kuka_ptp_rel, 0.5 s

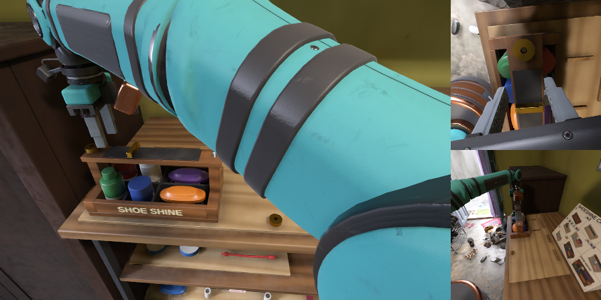R joints -66 26 62 0 92 130, 405 780 993, 0 0 -100, 90 44 0, 49. Camera 97 366 1245, 77 32 -55, 38 -92 -1

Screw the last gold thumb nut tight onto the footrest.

PTP_REL {A1 4.93, A2 -10.01, A3 14.20, A4 0.25, A5 -4.14, A6 -55.55}
